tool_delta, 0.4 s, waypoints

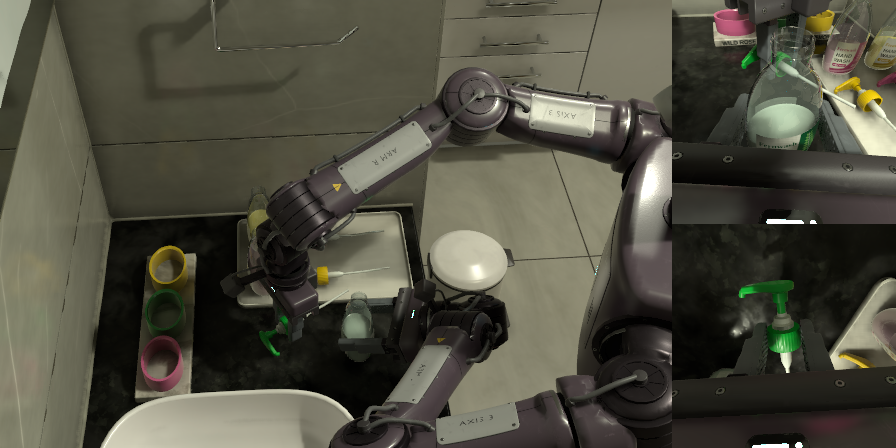R -71 1146 846, -2 100 0, -53 -1 84, 30. L 30 1128 830, -91 34 22, 23 0 97, 62. Base. Camera 2014, 0 73 68, 100 0 0

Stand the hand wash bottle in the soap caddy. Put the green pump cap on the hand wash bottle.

R465484426503530488470 L491512461472501511490 B500500500
